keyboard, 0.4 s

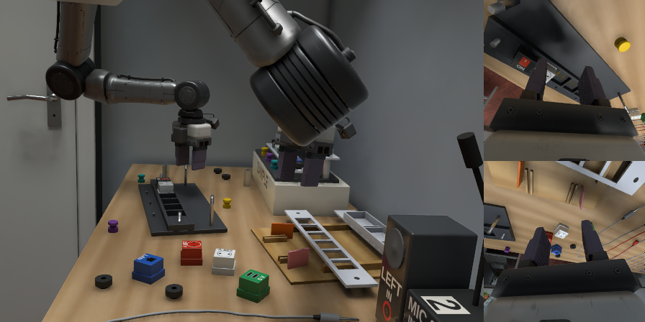R 113 200 823, -10 99 -9, 65 0 -76, 49. L -118 263 1167, 0 100 0, 75 0 -66, 49. Camera 362, 1 21 98, 100 -6 0

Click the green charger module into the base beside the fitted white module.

R> a44 f43 s85 k3 q12 j3 L> d32 r6 w9 e34
